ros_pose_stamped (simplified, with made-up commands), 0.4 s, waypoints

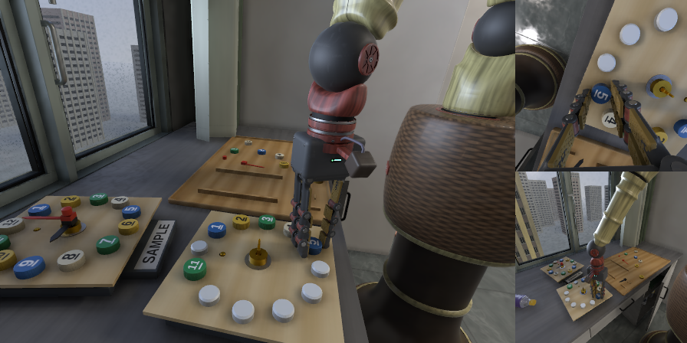R 338 464 67, 0 0 -100, 78 62 0, 33. Base. Camera 300 835 334, 34 -86 -39, -92 -38 5
pose: {position: {x: 0.3383, y: 0.4641, z: 0.0665}, orientation: {x: -0.433, y: -0.901, z: 0.002, w: 0.001}}
gripper: {position: 0.0329}
base: {forward: 0.0000, left: 0.0000, turn_left: 0.000}

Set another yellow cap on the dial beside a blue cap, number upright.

pose: {position: {x: 0.3380, y: 0.4640, z: 0.0660}, orientation: {x: -0.437, y: -0.899, z: 0.005, w: 0.001}}
gripper: {position: 0.0464}
base: {forward: 0.0006, left: -0.0007, turn_left: 0.000}
